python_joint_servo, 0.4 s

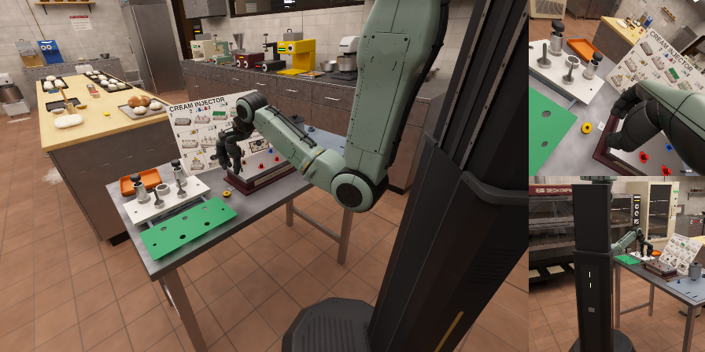R joints 33 -3 121 -5 -81 8, 466 -249 111, 1 0 -100, 75 -66 1, 39, tips 20 27 149, 31 83 150, 8 87 150, -13 48 80. Torso joints 747. Base. Camera 211 472 535, 16 -83 -53, -99 -15 -6
arm.servo_j([0.580, -0.059, 2.116, -0.082, -1.409, 0.135])
arm.gripper.move(0.039)
arm.move_thumb(0.020, 0.027, 0.149)
arm.move_index(0.031, 0.083, 0.150)
arm.move_middle(0.008, 0.087, 0.150)
arm.move_ring(-0.013, 0.048, 0.080)
torso.move(0.747)
base.move(0.000, 0.000, 0.000)

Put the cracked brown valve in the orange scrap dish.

arm.servo_j([0.803, 0.041, 2.047, 0.046, -1.441, -0.068])
arm.gripper.move(0.029)
arm.move_thumb(0.020, 0.031, 0.149)
arm.move_index(0.031, 0.079, 0.150)
arm.move_middle(0.008, 0.080, 0.150)
